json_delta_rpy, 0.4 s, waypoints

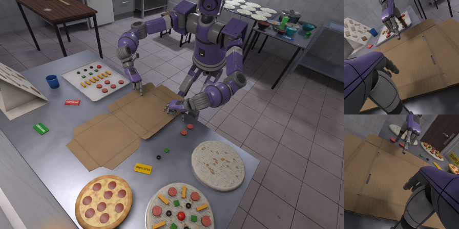R 597 -94 45, -1 10 -99, 31 95 9, 70, tips 15 -12 123, 15 101 125, 6 44 74, -10 40 66. L 606 196 44, 0 -11 -99, -23 97 -10, 72, tips 15 12 123, 15 -105 123, 6 -43 74, -10 -40 66. Base. Camera 1192 542 759, -59 -36 -72, -62 77 12

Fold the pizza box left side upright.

{"right": {"position": {"x": 6.9, "y": 37.6, "z": 2.6}, "rotation": {"roll": 2.6, "pitch": 8.7, "yaw": -26.1}, "thumb": {"thumb_x": -0.3, "thumb_y": 0.0, "thumb_z": 0.0}, "index": {"index_x": 0.0, "index_y": 4.2, "index_z": -1.7}, "middle": {"middle_x": -0.3, "middle_y": 0.0, "middle_z": -0.1}, "ring": {"ring_x": 0.0, "ring_y": 0.1, "ring_z": 0.0}}, "left": {"position": {"x": 15.0, "y": 1.3, "z": 4.5}, "rotation": {"roll": -3.6, "pitch": 3.6, "yaw": 16.8}, "thumb": {"thumb_x": 0.2, "thumb_y": 0.0, "thumb_z": 0.1}, "index": {"index_x": 0.1, "index_y": -0.3, "index_z": -0.1}, "middle": {"middle_x": 0.0, "middle_y": 0.0, "middle_z": 0.1}, "ring": {"ring_x": 0.0, "ring_y": 0.0, "ring_z": -0.7}}, "base": {"forward": 0.0, "left": 0.2, "turn_left": 0.0}}
